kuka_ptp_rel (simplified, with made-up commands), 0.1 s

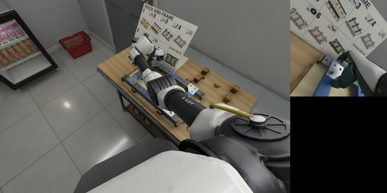R joints 49 5 34 -35 -70 75, 625 -382 91, -1 -4 -100, 34 -94 3, 69, tips 15 4 124, 24 88 126, 6 89 125, -10 41 64, -22 40 57. Torso joints 440. Base. Head -26 57. Camera 56 -34 709, 48 -23 -84, -44 -90 0

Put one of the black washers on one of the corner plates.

PTP_REL {A1 -0.05, A2 -0.03, A3 0.18, A4 0.00, A5 -0.12, A6 -0.05}
GRIP(68.6)
